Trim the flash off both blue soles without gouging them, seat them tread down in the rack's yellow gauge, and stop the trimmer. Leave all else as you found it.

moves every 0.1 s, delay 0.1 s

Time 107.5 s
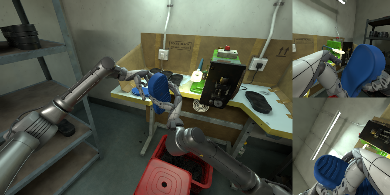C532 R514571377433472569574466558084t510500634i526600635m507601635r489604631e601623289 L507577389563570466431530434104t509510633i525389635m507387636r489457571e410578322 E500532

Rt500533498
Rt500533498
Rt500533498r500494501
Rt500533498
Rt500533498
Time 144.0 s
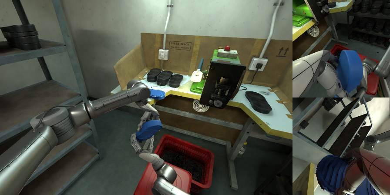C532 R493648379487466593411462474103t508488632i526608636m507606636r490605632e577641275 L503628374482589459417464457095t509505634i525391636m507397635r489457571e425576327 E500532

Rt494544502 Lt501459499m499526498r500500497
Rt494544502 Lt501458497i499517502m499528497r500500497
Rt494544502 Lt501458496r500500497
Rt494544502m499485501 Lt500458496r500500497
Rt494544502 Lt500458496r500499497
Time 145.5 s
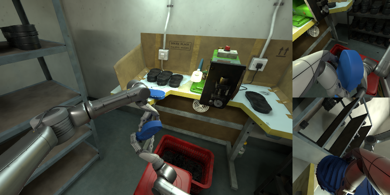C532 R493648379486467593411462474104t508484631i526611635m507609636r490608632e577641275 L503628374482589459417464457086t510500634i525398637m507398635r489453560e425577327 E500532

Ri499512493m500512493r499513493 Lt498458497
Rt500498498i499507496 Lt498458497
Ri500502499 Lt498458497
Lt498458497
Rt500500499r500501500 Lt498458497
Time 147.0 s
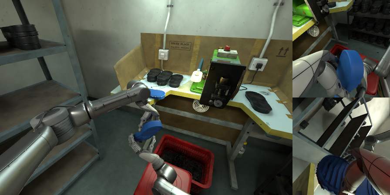C532 R493648378487466593411463474104t508479627i525623628m507623629r489624625e577641274 L503628374482589458417464457086t510500634i526397637m507398635r489453560e425577327 E500532

R502506490504502500500e498501499 Lt496458497
R502505491504502500500 Lt496458497
R501503494 Lt496458496m500527497
Lt496458496
Lt495458496
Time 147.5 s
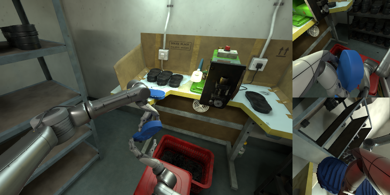C532 R494651375489461592410464474104t508479627i525623628m507623629r489624625e576642273 L503628374482589458417464457086t510500634i526398637m507398635r489453560e425577327 E500532

Lt495458496
Lt495458496
Lt495458497
Lt495458497
Lt495458497
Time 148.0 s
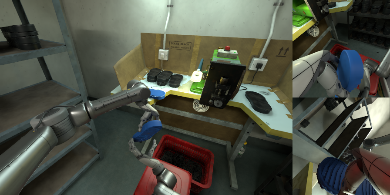C532 R494651374489461592410464474104t508479627i525623628m507623629r489624625e576642273 L503628374482589458417464457086t510500634i527398637m508398635r489453560e425577327 E500532

Lt495458496
Lt495458496
Lt495458496i499514501
Lt495458497
Lt495458496
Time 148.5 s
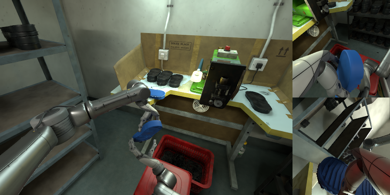C532 R494651374489461592410464474104t508479627i525623628m507623629r489624625e576642273 L503628374482589458417464457086t510500634i526398638m508398635r489453560e425577327 E500532

Lt495458496
Lt495458496m498528497
Lt495459496
Lt495459496
R500499498501501500500 Lt495459496
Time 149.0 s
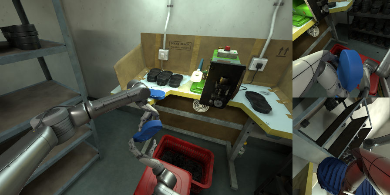C532 R494651374489461592410464474104t508479627i525623628m507623629r489624625e576642273 L503628374482589458417464457085t510499634i526399637m508398636r489453560e425577327 E500532

R500499497501501501500 Lt495459496
R499499497501501502500 Lt495459496
R499498501 Lt495459496
R498496505 Lt495459496
R499494509 Lt494459496
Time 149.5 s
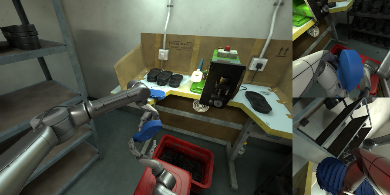C532 R494651374491460591411463475104t508479627i525623628m507623629r489624625e575643273 L503628374482589458417464457085t510499634i526399637m508398636r489453560e425577327 E500532

R499494510 Lt494459496
R499494509 Lt494459496
R499496507 Lt494459496
R499497504 Lt494459496
Lt494459496
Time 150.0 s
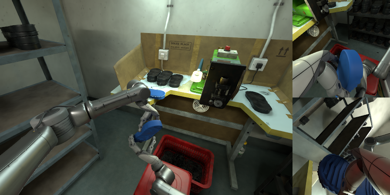C532 R494649379491460591411463475104t508479627i525623628m507623629r489624625e573641276 L503628374482589458417464457085t510499634i526399637m508398636r489453560e425577327 E500532

Lt494459496i500512502
Lt494459496
Lt494459496
Lt494459496
Rt500503501i500499501m500497502r500497502 Lt494459496
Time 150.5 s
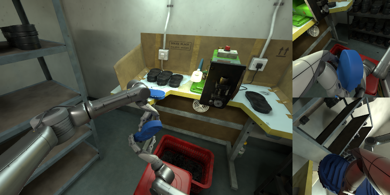C532 R493648379491460591411463475104t508479627i525623628m507623629r489624625e573641276 L503628374482589458417464457086t510499634i527398637m508398636r489453560e425577327 E500532

Rt501505502i500497502m500496503r500495503 Lt494459496
Rt501505502i500497502m500496503r500495503 Lt494459496
Rt500504502i500496503m500495503r500495503 Lt494458496
Rt500502502m500495503r500496503 Lt494458496
Rt500502502i500496503m500495503r500495503 Lt493458496
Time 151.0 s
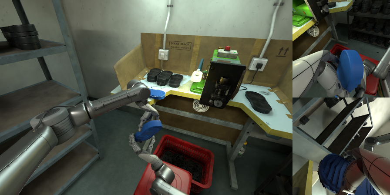C532 R493649379491460591411463475104t508484629i525620630m507619632r489619628e573641276 L503628374482589458417464457086t510500634i527398637m508398636r489453560e425577327 E500532

Rt500503502i500495503m500495502r500495502 Lt493458496
Rt501505502i500494503m500495501r500494501 Lt493458496
Rt501505502i500493502m500495500r500495501 Lt493458496
Rt500501500i500498500m500495500r500495500 Lt493458496m499528497
Rt500499499m500494500r500495500 Lt493458496
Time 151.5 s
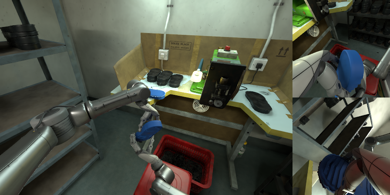C532 R493648379491460591411463475104t508487632i525615634m506611635r489611631e573641276 L503628374482589459417464457086t510500634i527398637m508398636r489453560e425577327 E500532

Rt500506502i500499501m500498501r500497500 Lt493458496
Rt500524504i499489503m500493501r500497501 Lt493459496
Rt501541504i499479505m500489501r500495501 Lt493459496
Rt501547501i498474504m500486500r500493501 Lt493458496
Rt501547501i499475504m500482499 Lt493458496
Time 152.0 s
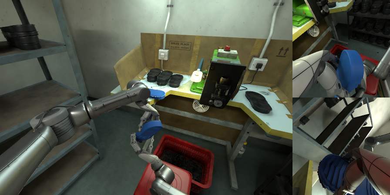C532 R493649379491460591411463475104t509490632i525612635m507609635r489608631e573641276 L503628374482589459417464457086t510500634i527398637m508398636r489453560e425577327 E500532

Rt501549502i498473505 Lt493458496
Rt501550502i499476504 Lt493458496
Rt502550502 Lt493458496
Rt502551502m500484500 Lt493458496
Rt502551502 Lt495477500i499507501m500516499
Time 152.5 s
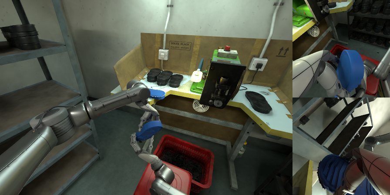C532 R493649379491460591411462475104t509488632i526610635m507608635r489607632e573641276 L503628374483589459417464457086t510500634i527398637m508398636r489453560e425577327 E500532

Rt502551502i498477504 Lt499498500i500501500m500502500
Rt502551502 Lt500501500i500499500m500499500
Rt502551502
Rt502551502i498475504 Lt500500501i500499500
Rt502551502 Lm500499500
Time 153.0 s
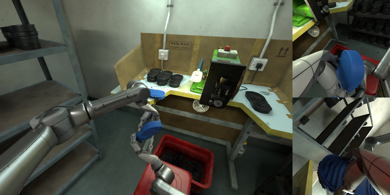C532 R493649379491460591411463475104t509489632i526611635m507608635r489607632e573641276 L503628374482589459417464457091t510502634i527395637m508396636r489453560e425577327 E500532

Rt502551502 Lt499503500m500496500
Rt502551502i497476504 Lt499508498i499497499m499490500r500502505
Rt502551502 Lt499509498i498494499m499492500
Rt502551502 Lt499506499i498493498m499496500r500501506
Rt502551502 Lt500501500i499496499r500501506
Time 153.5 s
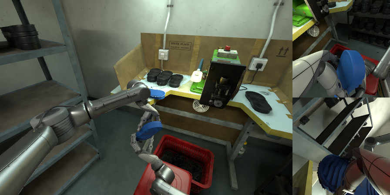C532 R493649379491460591411463475104t509489632i526611635m507608635r489607632e573641276 L503628374482589458417463457104t509509633i526392636m507387636r489455564e425576327 E500532

Rt502551502m500483500 Lr500501505
Rt502551502 Lr500501504
Rt502551502
Rt502551502 L499497501
Rt502551502 L499494505
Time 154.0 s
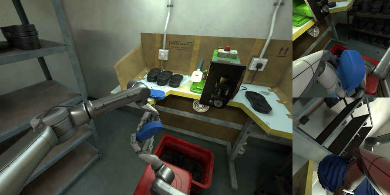C532 R493649379491460591411463475104t509488632i525611635m507608635r489607632e573641276 L503628374482589458417464457104t509511633i525388635m507387636r489456571e425576327 E500532

R501498499t502551502 L499488513
R502498500t502551502i498477504 L498480522
R509494502499500506500t502551502 L495477525
R523487507498499516500t502551502 L492480521500501500500
R537481511498497523500t502551502 L490486514
